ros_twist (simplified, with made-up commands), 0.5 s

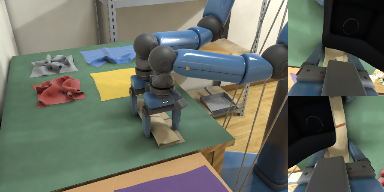R 528 -47 816, -1 0 -100, 100 -3 -1, 81. L 530 74 816, 0 0 -100, -100 3 0, 83. Base. Camera 808 668 1312, -30 -81 -50, -93 36 -2

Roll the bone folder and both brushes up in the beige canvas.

right_twist: {linear: {x: 0.003, y: 0.000, z: 0.001}, angular: {x: 0.00, y: 0.03, z: 0.00}}
right_gripper: {position: 0.069}
left_twist: {linear: {x: 0.004, y: -0.001, z: 0.001}, angular: {x: 0.01, y: 0.03, z: 0.00}}
left_gripper: {position: 0.076}
cmd_vel: {linear: {x: 0.000, y: 0.000}, angular: {z: 0.000}}
